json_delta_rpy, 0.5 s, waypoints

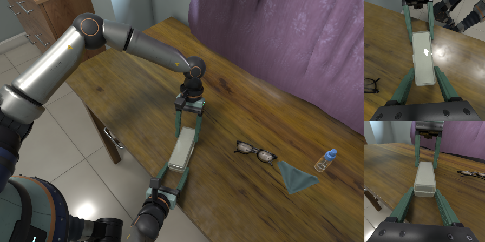R 438 257 764, 26 89 -37, 96 -27 3, 54. L 467 363 793, -7 -40 -91, -96 28 -5, 53. Camera 488 -105 1508, -5 59 -80, 100 5 -2

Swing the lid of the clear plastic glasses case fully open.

{"right": {"position": {"x": -0.3, "y": -0.3, "z": -1.3}, "rotation": {"roll": 0.2, "pitch": 1.4, "yaw": -0.3}, "grip": 0.52}, "left": {"position": {"x": -6.5, "y": 2.7, "z": 8.9}, "rotation": {"roll": -6.1, "pitch": -19.6, "yaw": 1.1}, "grip": 0.53}}
